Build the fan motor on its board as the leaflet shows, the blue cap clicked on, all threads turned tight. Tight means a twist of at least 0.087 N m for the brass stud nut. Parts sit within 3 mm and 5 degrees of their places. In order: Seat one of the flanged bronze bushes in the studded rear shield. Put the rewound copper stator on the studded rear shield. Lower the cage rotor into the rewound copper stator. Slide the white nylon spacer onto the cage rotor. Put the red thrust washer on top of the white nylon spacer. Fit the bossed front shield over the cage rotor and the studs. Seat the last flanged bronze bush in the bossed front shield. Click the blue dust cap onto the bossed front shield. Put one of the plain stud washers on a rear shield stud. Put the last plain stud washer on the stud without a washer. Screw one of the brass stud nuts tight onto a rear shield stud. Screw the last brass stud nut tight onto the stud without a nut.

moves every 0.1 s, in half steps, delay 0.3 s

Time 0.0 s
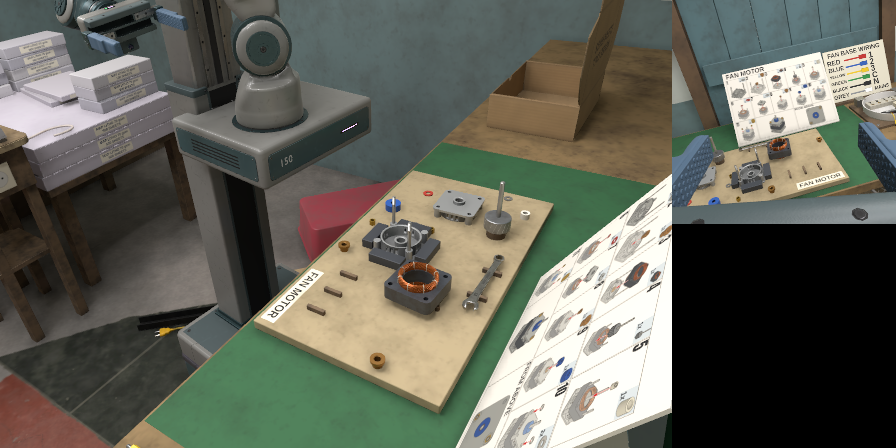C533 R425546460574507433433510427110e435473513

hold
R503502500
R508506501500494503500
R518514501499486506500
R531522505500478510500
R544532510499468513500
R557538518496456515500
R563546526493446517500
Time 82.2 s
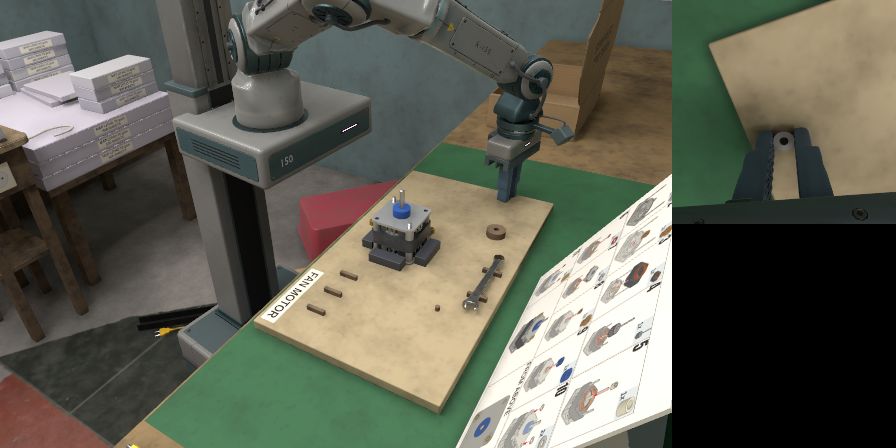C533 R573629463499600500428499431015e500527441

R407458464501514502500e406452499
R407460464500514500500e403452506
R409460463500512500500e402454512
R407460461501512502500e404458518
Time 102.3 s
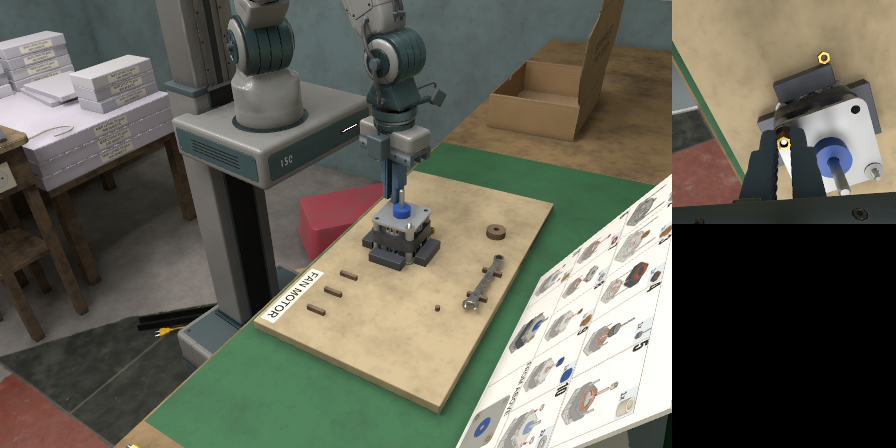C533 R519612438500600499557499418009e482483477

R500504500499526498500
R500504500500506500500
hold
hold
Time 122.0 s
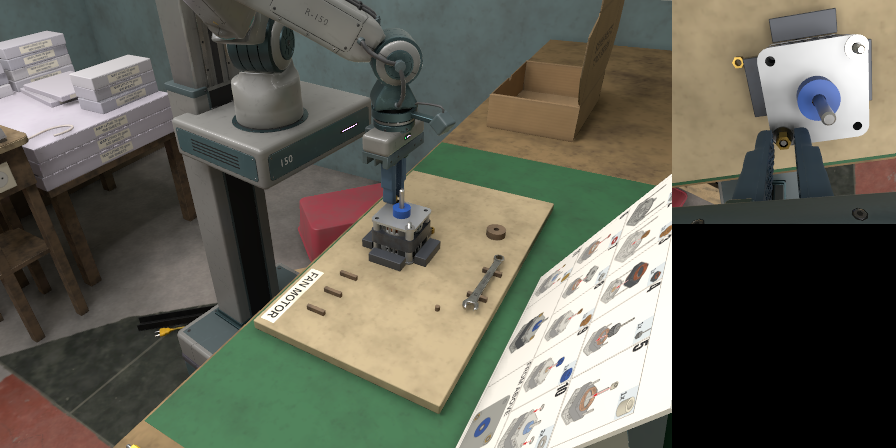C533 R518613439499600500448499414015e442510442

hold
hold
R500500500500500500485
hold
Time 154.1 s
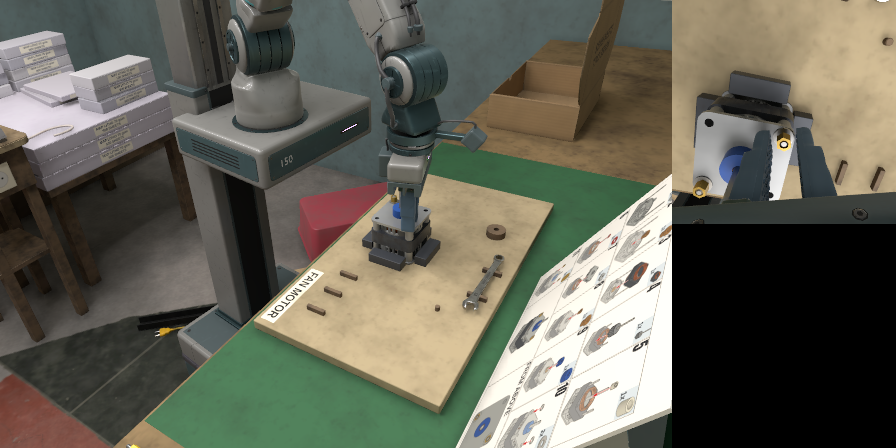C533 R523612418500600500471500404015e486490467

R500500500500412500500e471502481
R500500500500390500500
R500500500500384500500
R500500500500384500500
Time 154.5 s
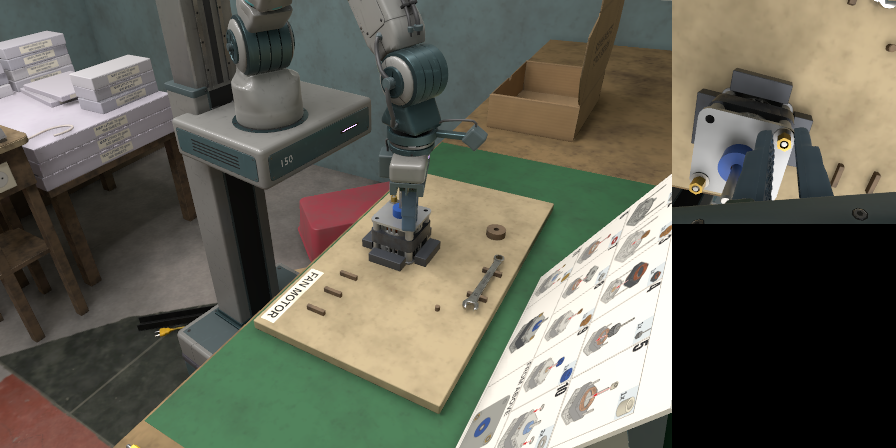C533 R523612418500600500484500401015e485490466

R500500500499386498500e462508475
R500500500500386500500
R500500500500384500500
R500500500500384500500
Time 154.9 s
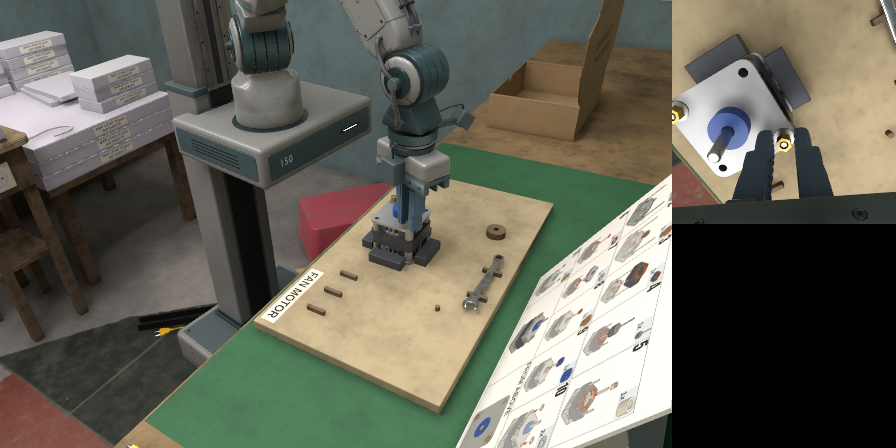C533 R523612418500600500561500421015e479491462

R500500500502386499500e461516474
R499500498502386499500
R500500500500386500500
R500500500500384500500e464522474
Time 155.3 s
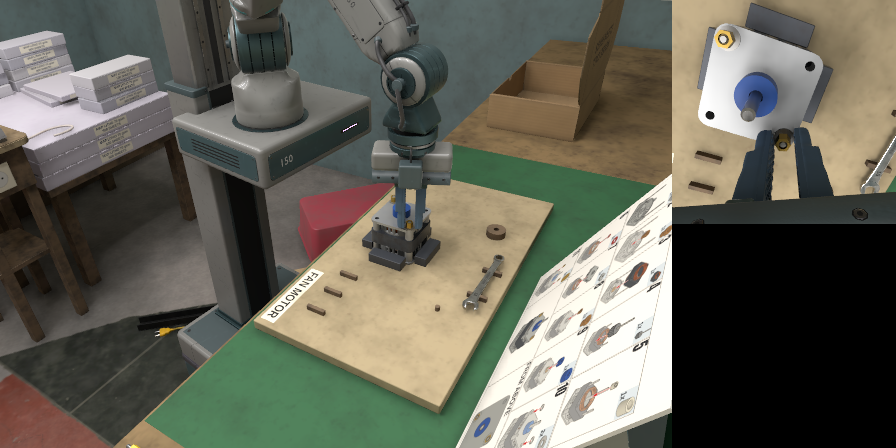C533 R523612418500600500600500493015e472493457

R501500502500384500500
R499500498500386500500e461526474
R500500500500386500500
R500500500500386500500
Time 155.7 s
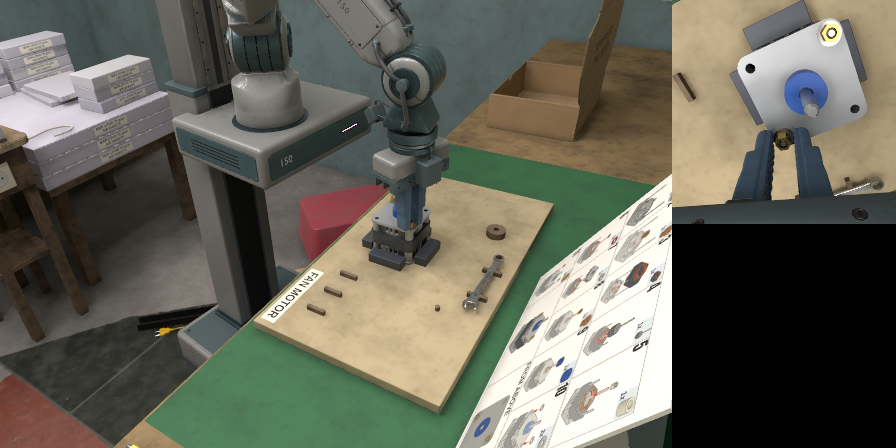C533 R523612419500600500572500569015e464497452

R500500500500384500500e466530473
R498500501500384500500
R498502501500386500500
R500502500500386500500e468536476
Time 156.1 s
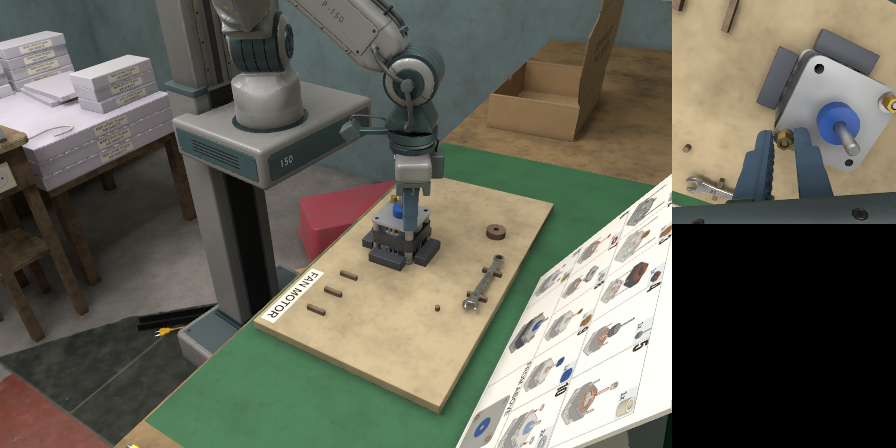C533 R523613418499600500497500600015e457503447

R503500500502384499500
R500500500502384499500
R500500500499386498500e473538480
R500500500499386498500
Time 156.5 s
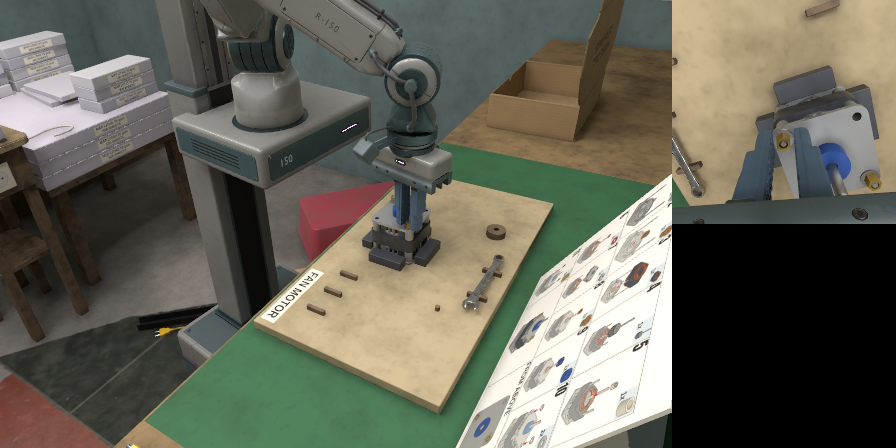C533 R523613419499600500424499565015e450510441

R499500498500384500500
R500500500500384500500e483538483
R501500502500384500500
R500500500500386500500e484538485
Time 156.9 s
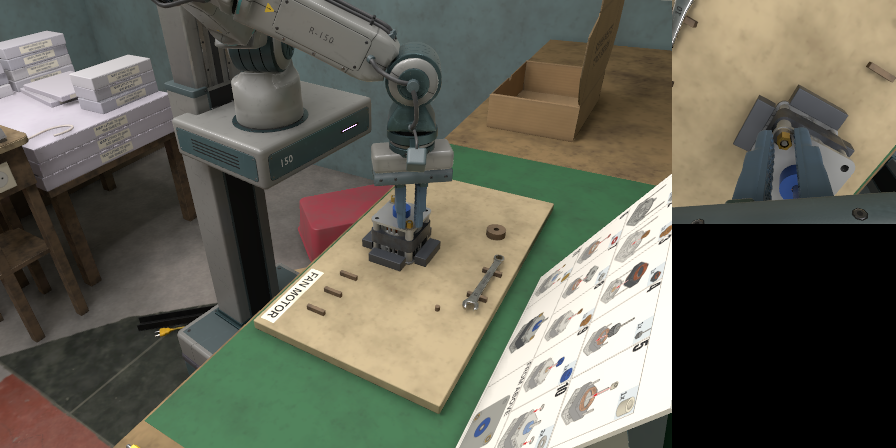C533 R523613419500600501401500487015e444518437

R500500500500392500500
R500502500500432500500
R500500500500474500500
hold
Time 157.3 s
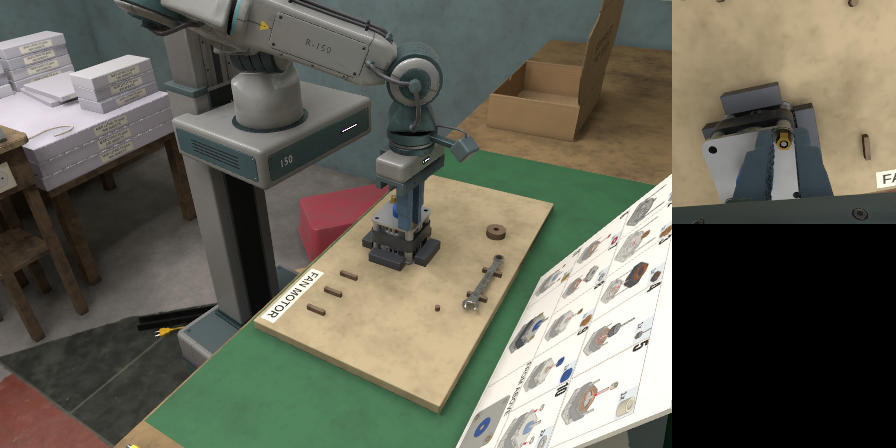C533 R523613419499600501435500424015e441525434

R500500500
R500500500500500500485
hold
R500500500
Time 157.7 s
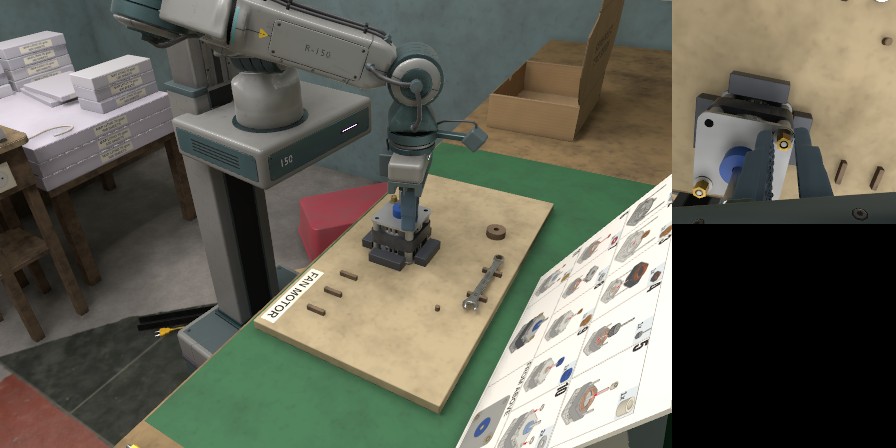C533 R523613419499600501471500404015e440528433

hold
R500500500500508500500
R500500500500546500500e502490503
R500500500500588500500
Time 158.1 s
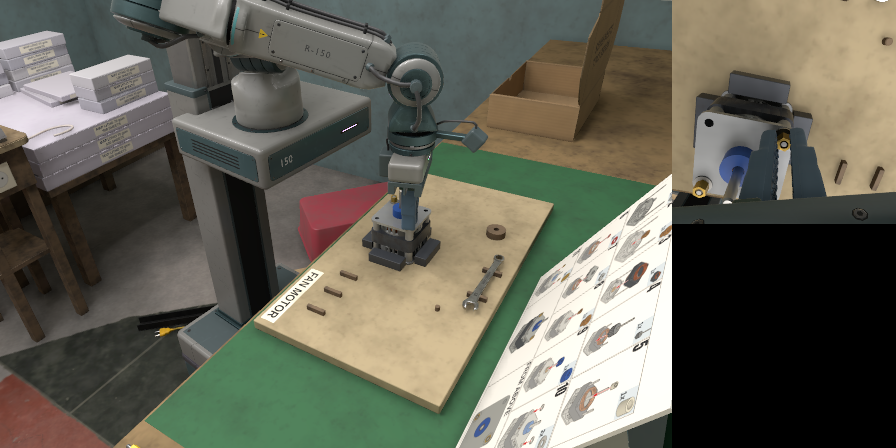C533 R523613419499600501471500404009e440528433

R500500500500610500500e512468513
R500500500500616500500
R500500500500616500500e516464515
R500500500500616500500
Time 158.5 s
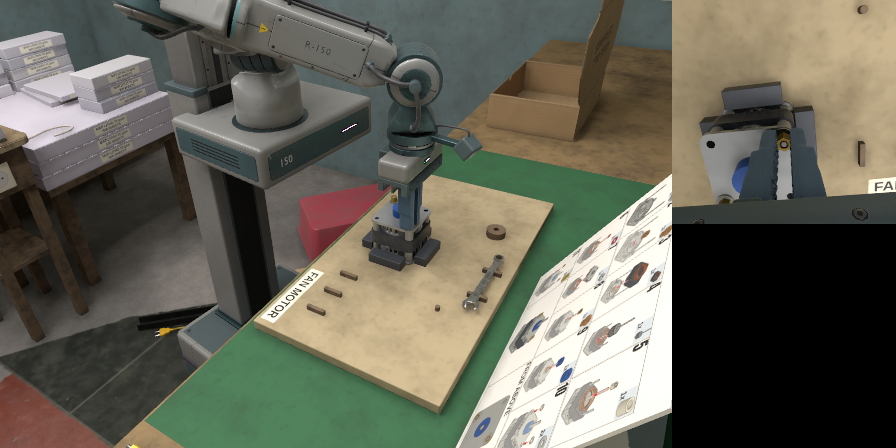C533 R523613419499600501434500425009e441525434

R500500500501614502500e522464516
R500500500501614502500
R500500500501616502500e524466520
R500500500498616501500
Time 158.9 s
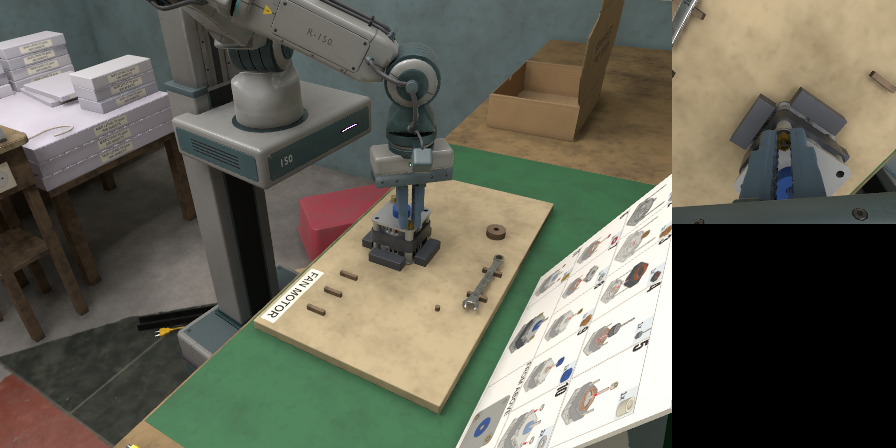C533 R523613418500600501400500499009e444518437

R500500500500616503500e528466522
R500500500501614502500
R500500500500614500500
R500500500500616500500e533468525
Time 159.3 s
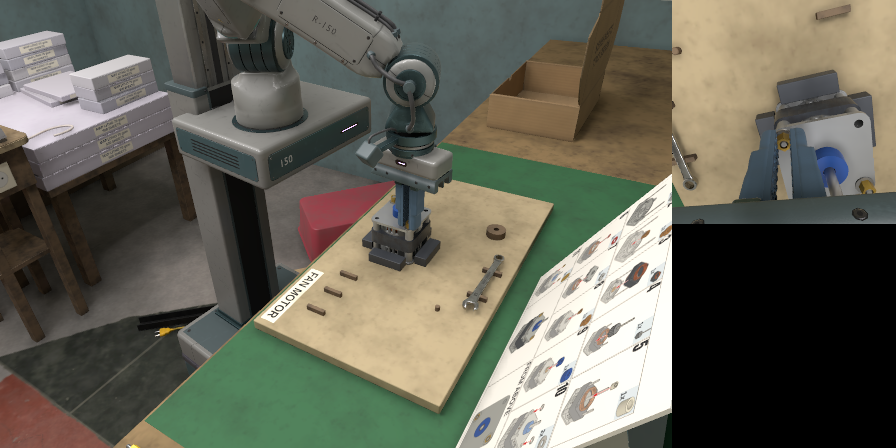C533 R523613418500600500432500573009e450510441

R500500500501616502500
R500500500501614502500
R500500500500614503500e535474524
R500500500500616503500
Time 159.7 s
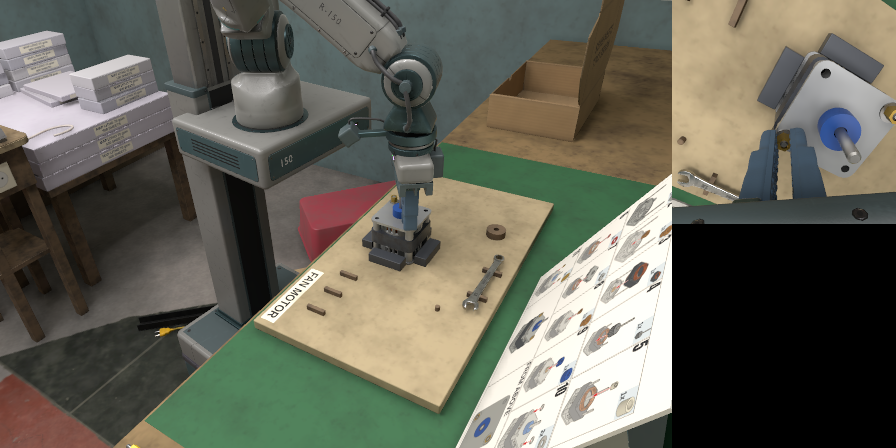C533 R523613418500600500509500600009e456503446

R500500500500616500500
R500500500500614500500
R500500500500614500500e532484524
R500500500500614500500
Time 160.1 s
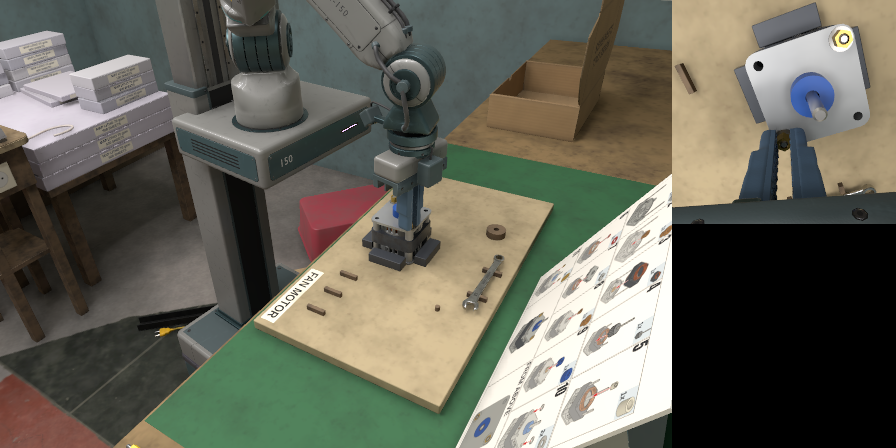C533 R523613418500600501580500560009e464498451

R500500500500614500500
R500500500501616502500e534488522
R500500500501616502500
R500500500501614502500
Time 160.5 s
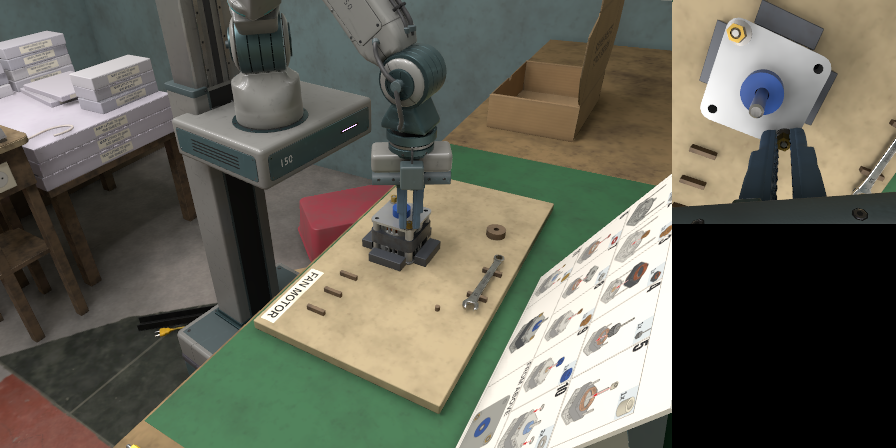C533 R523613418500600500598500481009e471494457

R500500500498614501500e532492521
R500500500498614501500
R500500500500616500500
R500500500500616500500
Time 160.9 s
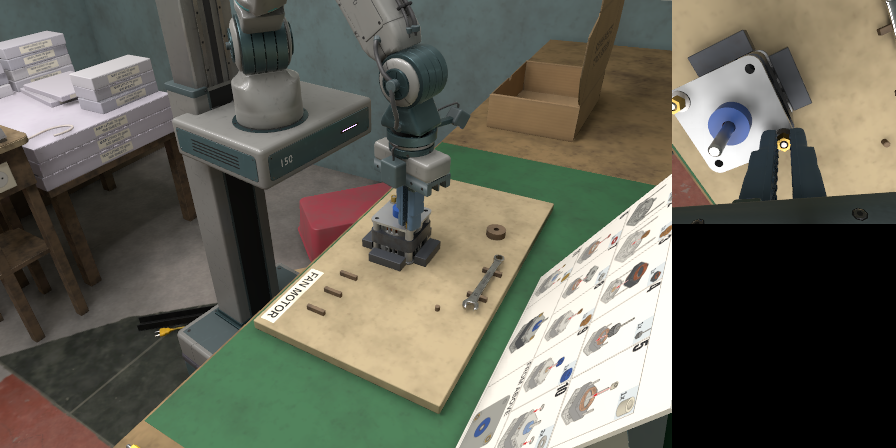C533 R523613418500600501552500415009e478491462

R500500500501614502500e530498520
R500500500501606502500e536500523
R500500500500570500500
hold
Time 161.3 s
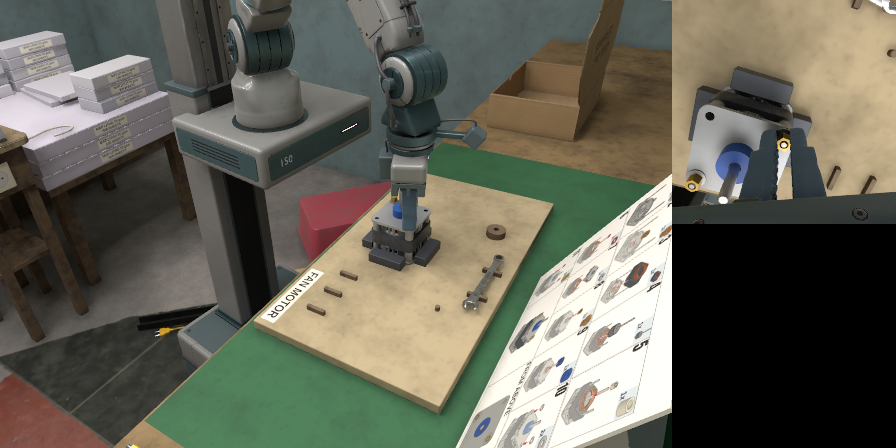C533 R523613418501600500471500404009e485490466

R501500502500506500500
hold
hold
R501500502500500500510
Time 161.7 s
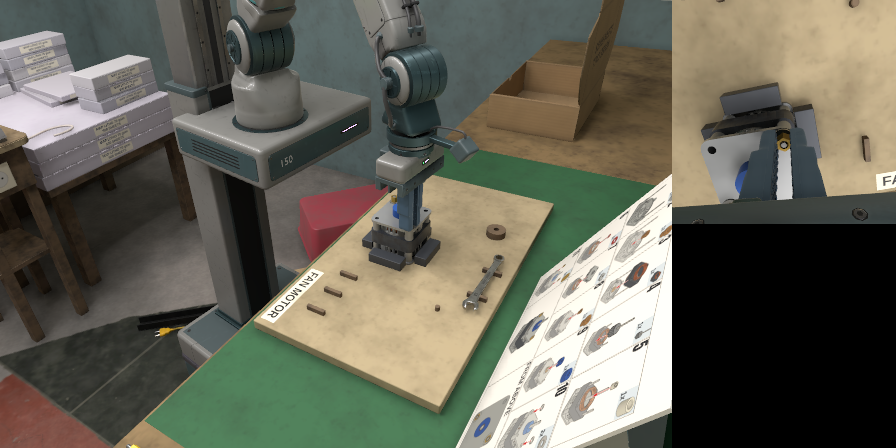C533 R523612418500600500436500423009e490490469

R501500502500500500506
hold
hold
hold
hold
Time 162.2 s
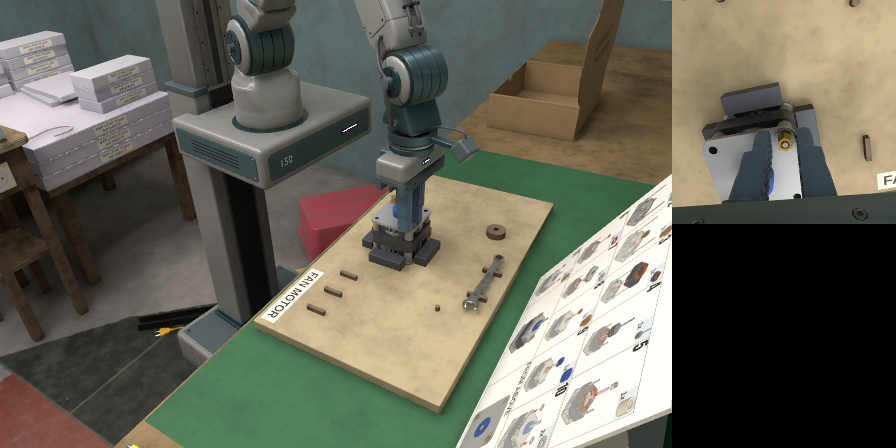C533 R523613418500600500436500424015e490490470

R499488498e505494511
R497472500500498500500e506488522
R498452504500488500500
R496436508500476500500
R487422517500458500500
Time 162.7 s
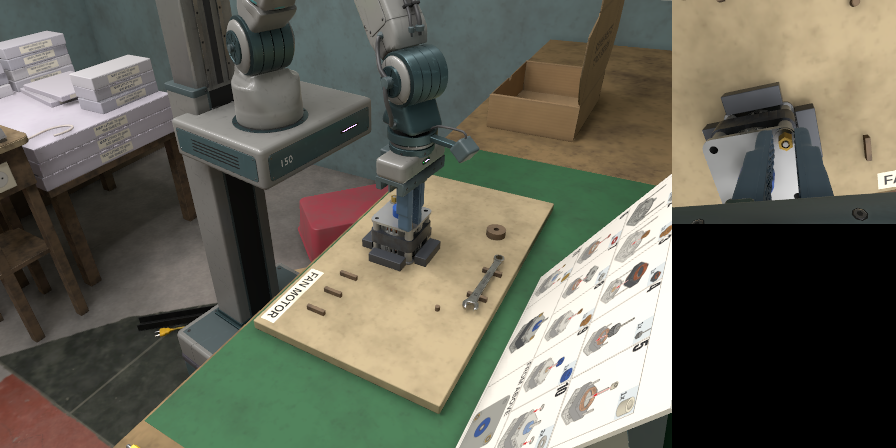C533 R523612418500600500435500424015e491490470

R481414529500442500515
R481420531500436500500
R481432529500438500500
R485452521501450502500
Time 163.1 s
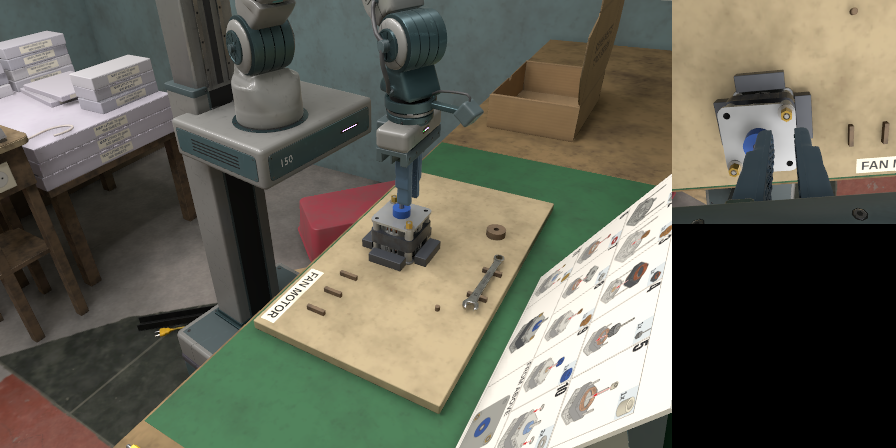C533 R522599420500600500450500414015e486484478

R491468514501464502500
R496484508500482500500
R500494503500494500500
R500500500
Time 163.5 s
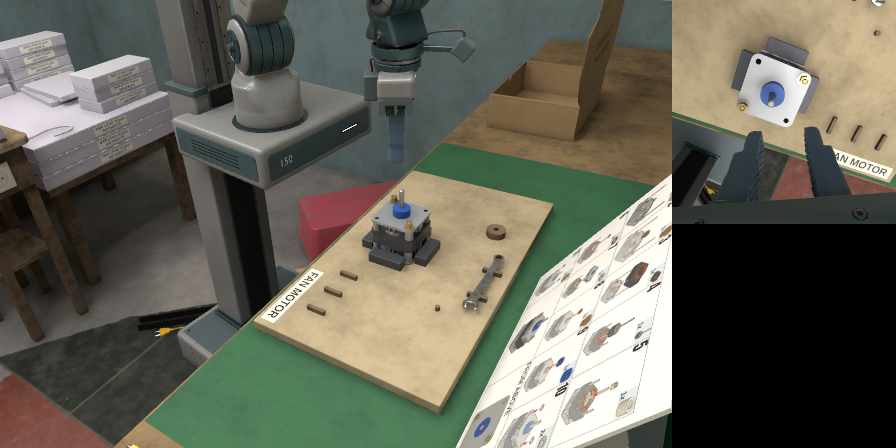C533 R518584426501600500490500400030e477477488

hold
hold
hold
hold
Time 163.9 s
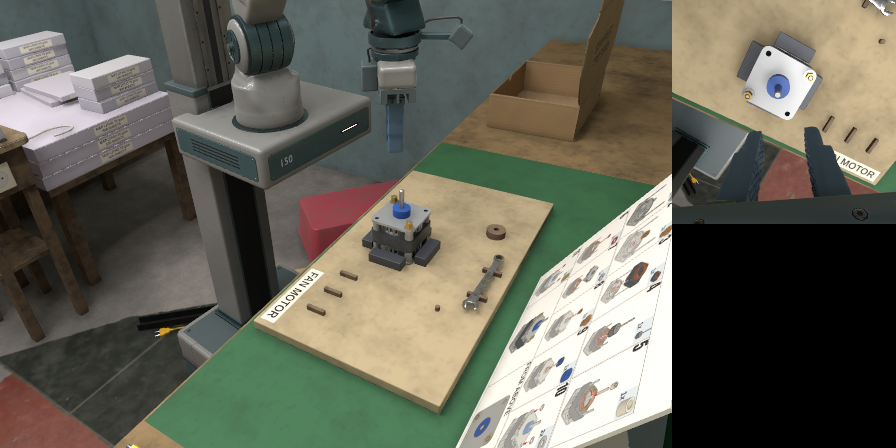C533 R518582427500600500499500400030e476476489

hold
hold
hold
hold
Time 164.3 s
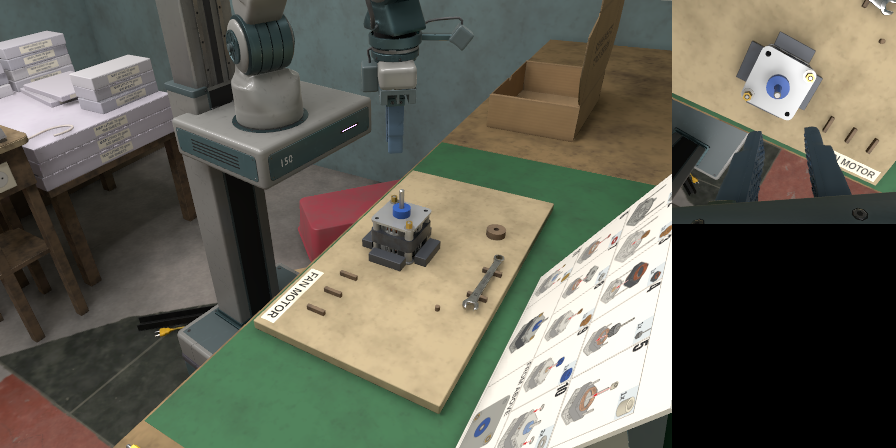C533 R518582427500600500499500400030e476476489

hold
hold
hold
hold
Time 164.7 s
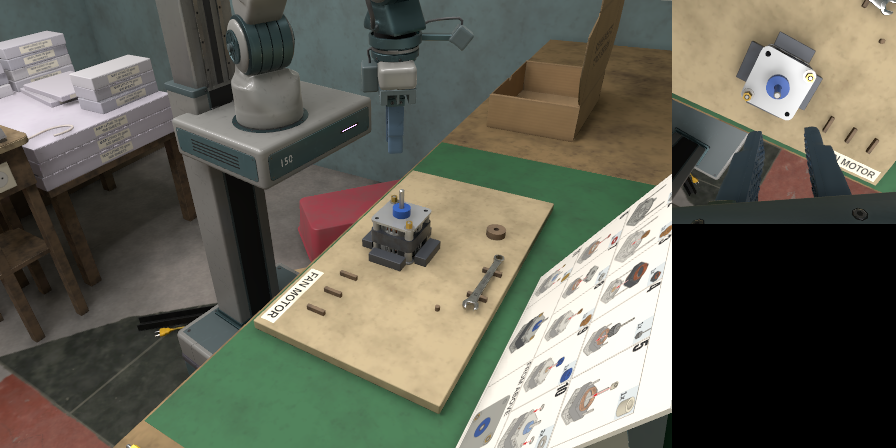C533 R518582427500600500499500400030e476476489

done
